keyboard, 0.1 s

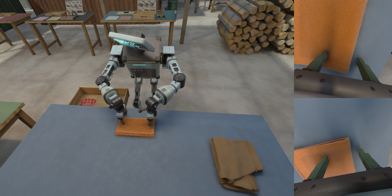R -222 913 648, 9 100 0, 9 -1 100, 80. L -8 914 630, -7 100 0, 11 1 99, 81. Base. Camera 1736, -3 72 69, 100 4 0

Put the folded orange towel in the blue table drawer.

R> d1 w11 x1 L> d1 w11 x1
